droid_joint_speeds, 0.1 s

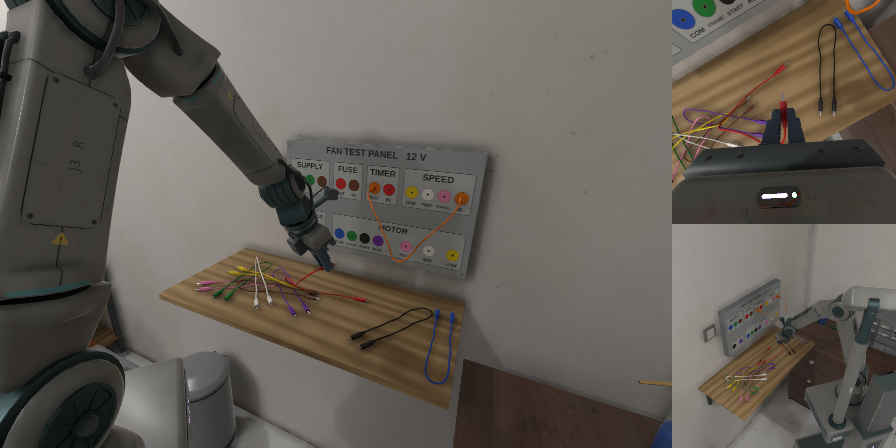R joints -50 15 -14 121 -24 18 46, 482 274 159, 46 12 -88, 23 -97 -1, 9. Torso joints 555. Base. Camera 212 -313 487, 42 84 -34, 90 -44 2

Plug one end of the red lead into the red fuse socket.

[0.38, -0.19, 0.55, -0.58, 0.66, 0.60, -1.23, 1.00, 0.000, 0.000, 0.000, 0.00]
